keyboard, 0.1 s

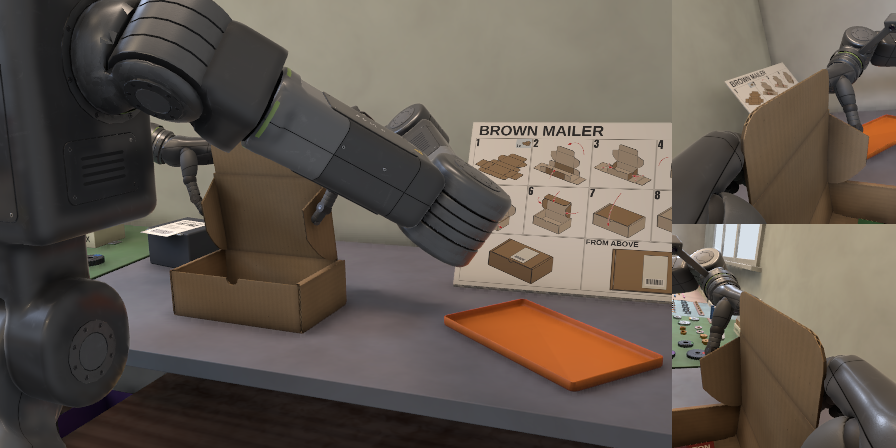R -56 246 1253, -61 79 12, -35 -41 84, 81, tips 14 -2 124, 21 94 126, 4 94 125, -13 94 122, -28 96 107. L -189 245 1321, 46 79 -41, -89 41 -21, 80, tips 14 1 124, 21 -94 125, 4 -94 125, -13 -94 122, -28 -96 107. Base. Camera 427, -1 22 97, 100 4 0

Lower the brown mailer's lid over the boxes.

R> a2 f5 s5 i3 q1 l2 x1 L> a2 f5 s5 i3 e1 l1 x2
